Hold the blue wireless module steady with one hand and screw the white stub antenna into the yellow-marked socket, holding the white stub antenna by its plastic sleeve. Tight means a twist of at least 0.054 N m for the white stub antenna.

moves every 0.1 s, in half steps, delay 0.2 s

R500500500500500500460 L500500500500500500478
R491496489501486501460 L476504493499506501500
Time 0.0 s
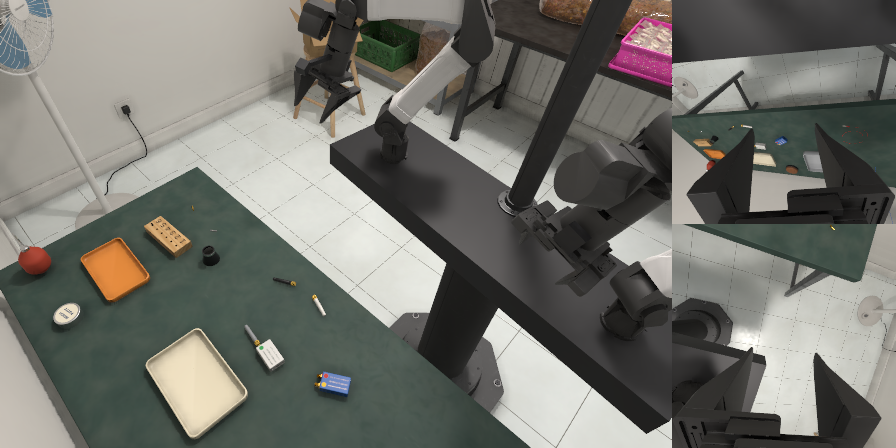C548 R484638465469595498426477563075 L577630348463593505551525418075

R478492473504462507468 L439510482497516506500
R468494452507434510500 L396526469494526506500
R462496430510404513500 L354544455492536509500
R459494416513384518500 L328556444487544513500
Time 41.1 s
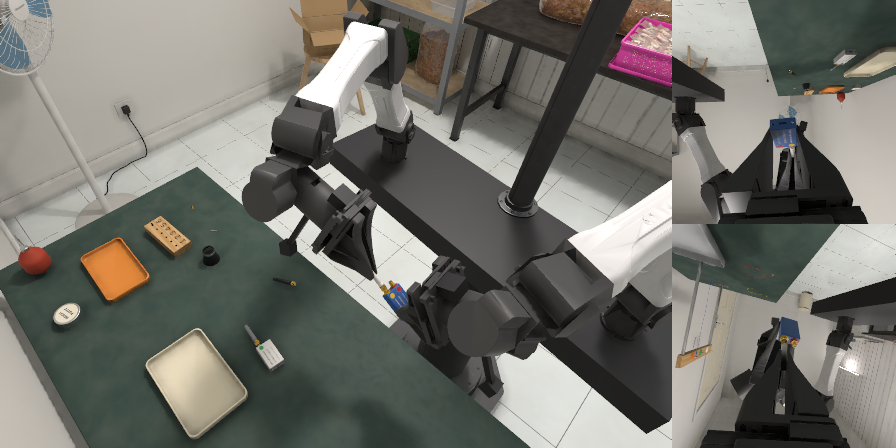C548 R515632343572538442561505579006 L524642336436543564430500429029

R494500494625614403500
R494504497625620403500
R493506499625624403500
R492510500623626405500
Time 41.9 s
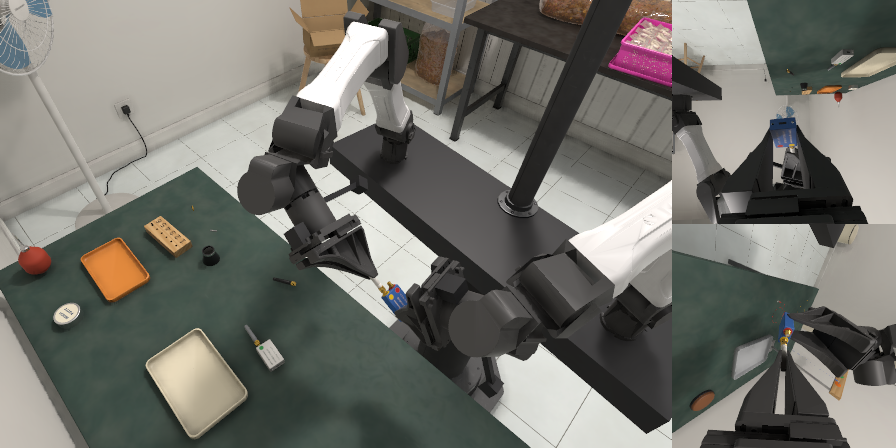C548 R515631341546559433543420459006 L523641335435543563431500428029

R497516509617628397500
R502512510616624392500
R504508510614622388500
R504504510610616390500
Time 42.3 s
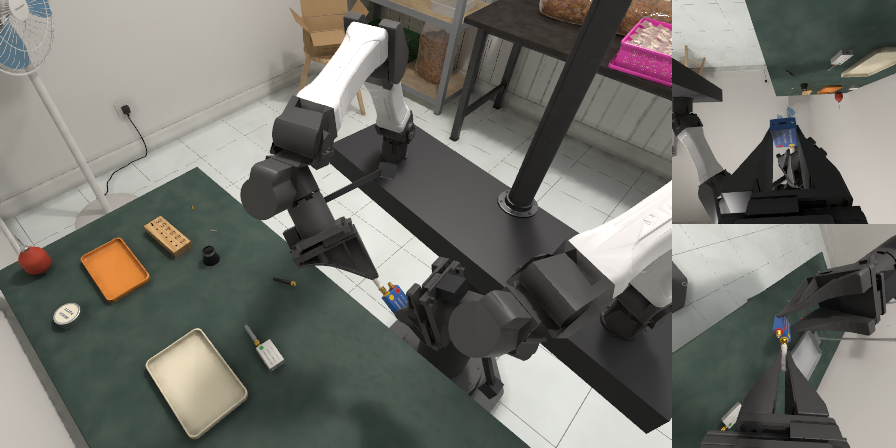C548 R515632341542569441487440421006 L524642335435543563430499429029

R504504510589594408500
hold
hold
hold
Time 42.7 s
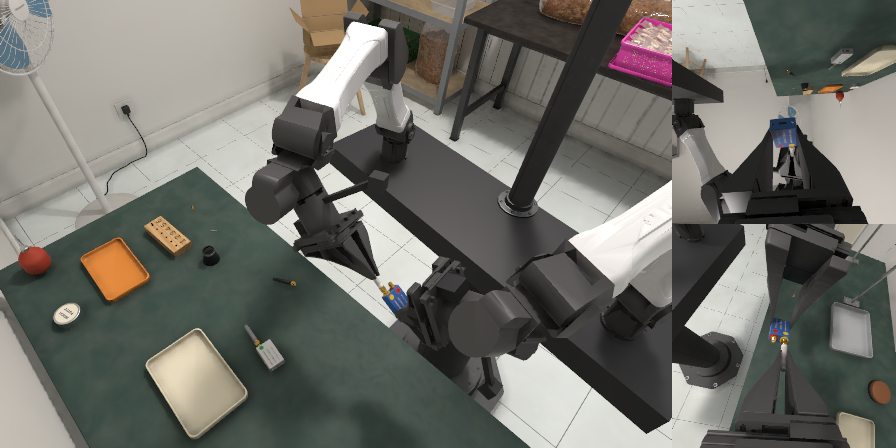C548 R515632342546573450435491425006 L524642335436543563429498429029

R501506504499496504516
R497508500479472530500
R493510496460452553500
R487512493444436572500
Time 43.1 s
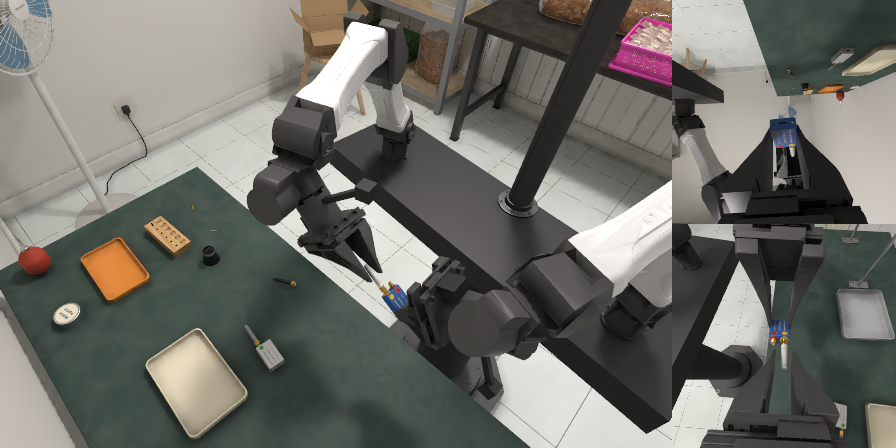C548 R515632342549573453427504432022 L524642335436543563429498429029

R484508490428420586500
R489502489414406595500
R490498490404396599500
R494496492398388602500
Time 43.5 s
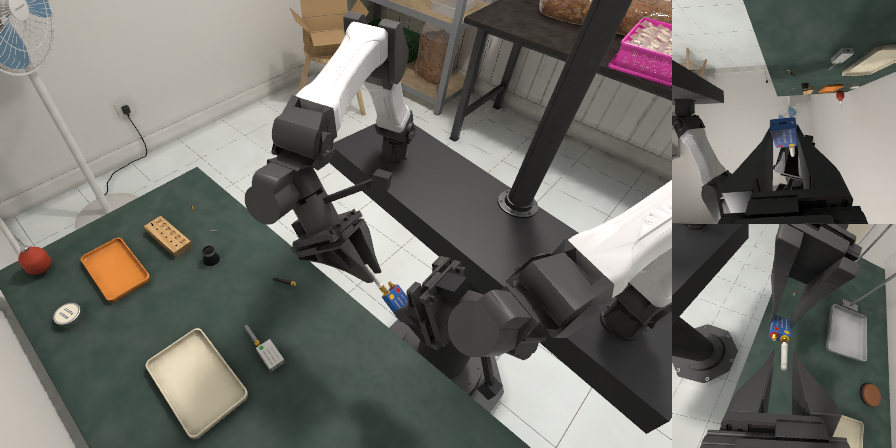C548 R515632342543574448448473419022 L524642335436543563429498429029

R497494494394384601500
R500492497390382599500
R504490499387380596500
R506488500384378594500
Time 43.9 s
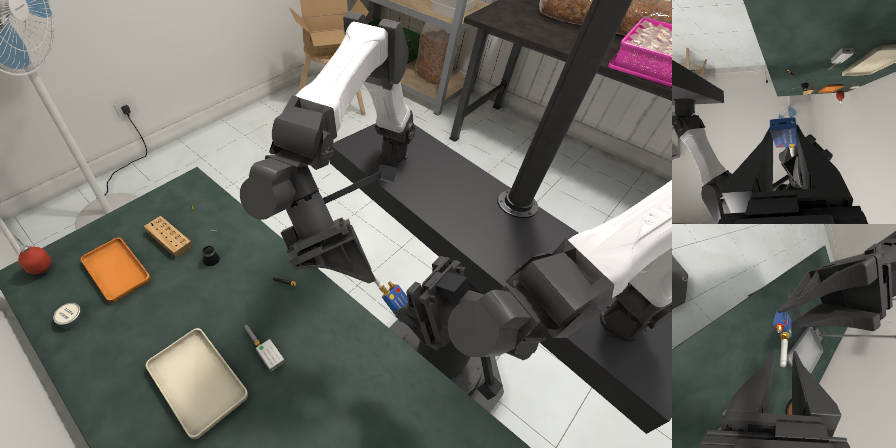C548 R514632341540568438504431428022 L524642335436543563429498429029

R511490505382378589500
R514492511381378588500
R517494511378380588500
R514494508382392581500
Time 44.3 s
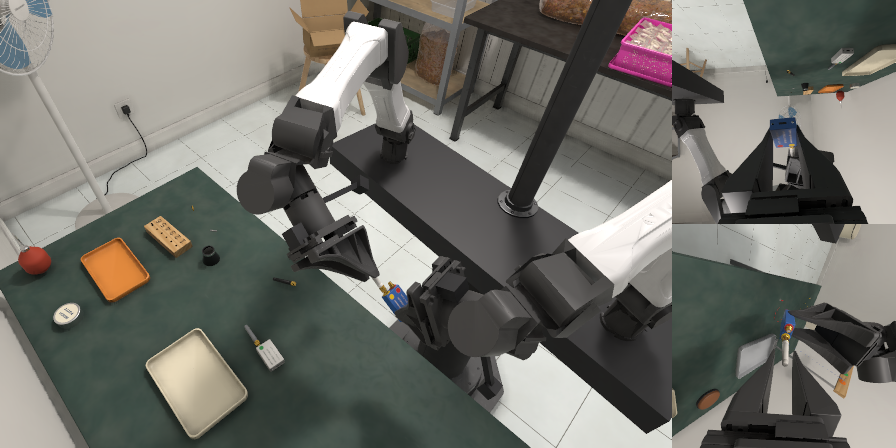C548 R515631342551553432563423488022 L524642335436543563429498429029

R506496500431440548500
R497498494490494507478
R496502496545544468500
R494506497581578439500
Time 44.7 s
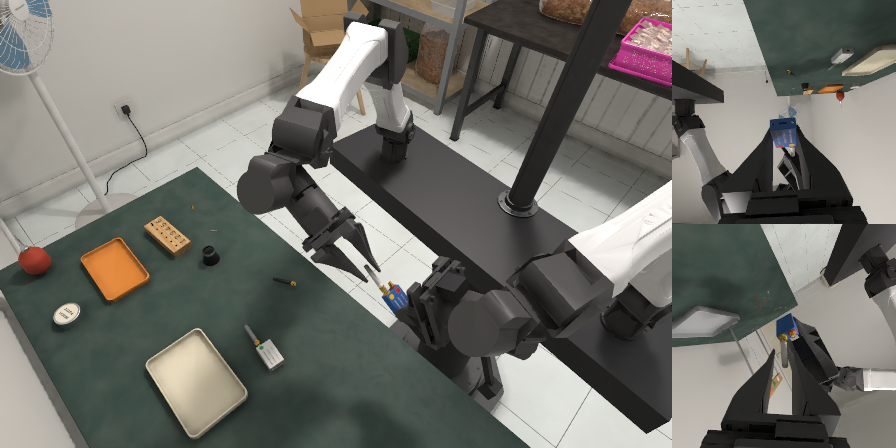C548 R515631342562543434577449539020 L524642335436543563429498429029

R493508499602602421500
R493510499613616412500
R492514500619624406500
R492516503622630404500
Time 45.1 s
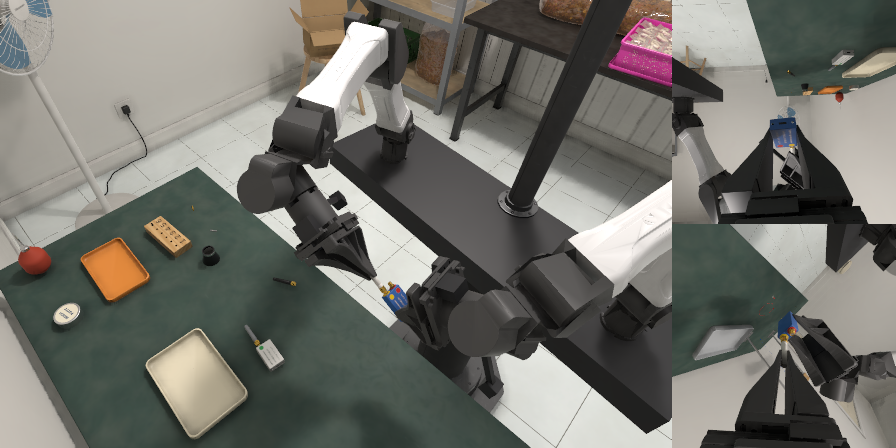C548 R515631341554550432570429503006 L524642335436543563430500429029

R490518504622634401500
R492520506622636398500
R496516507620632394500
R500512508619630389500
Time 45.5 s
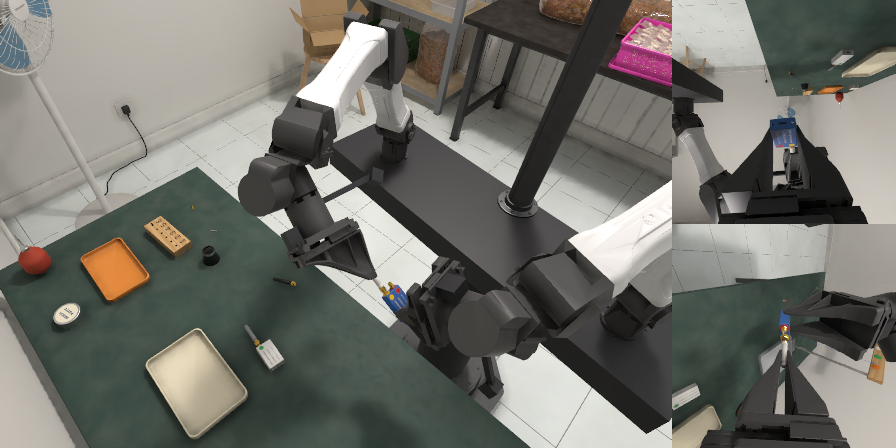C548 R514632341543563435524423441006 L524642335436543563430499429029

R504506507617626385500
R506502506612622385500
R504500504591598404500
R503500503565572430500
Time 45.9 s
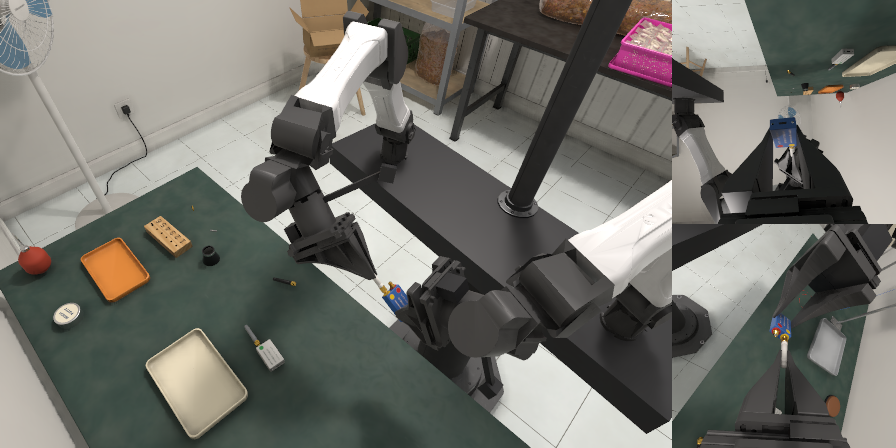C548 R515632342542573446459462417006 L524642335436543563430499429029

hold
hold
R504496499515516479530
R504496499
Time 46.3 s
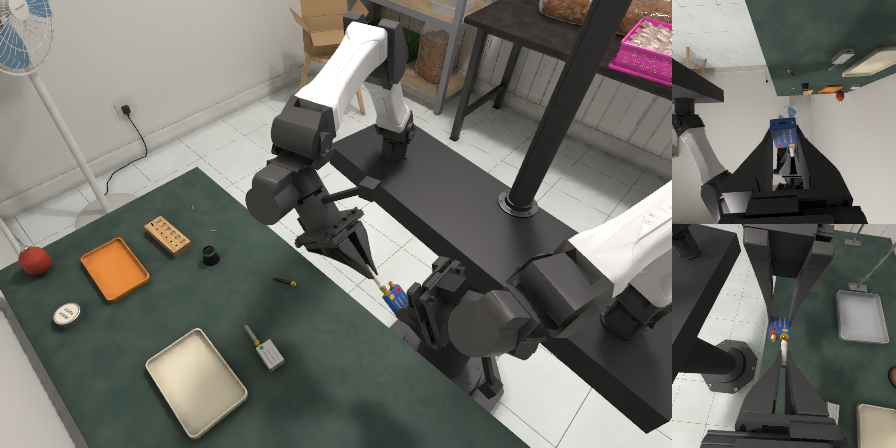C548 R515633342547574453429501430006 L524642336436543563429499429029

hold
hold
R500492500500500494500
R483468514485484510500
